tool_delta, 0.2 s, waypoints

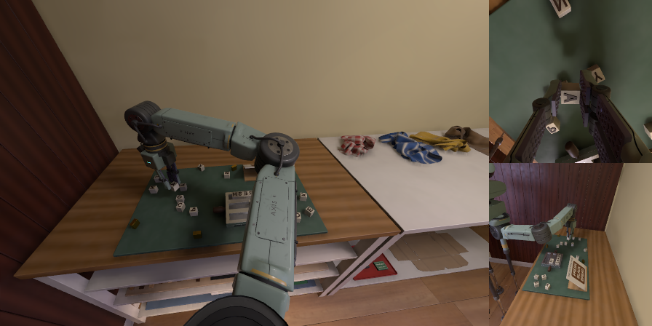R -268 419 422, -1 100 1, 39 0 92, 23. Base. Camera 514, 0 62 79, 100 0 0

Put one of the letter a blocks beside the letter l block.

R439511491501499486477 B499500500
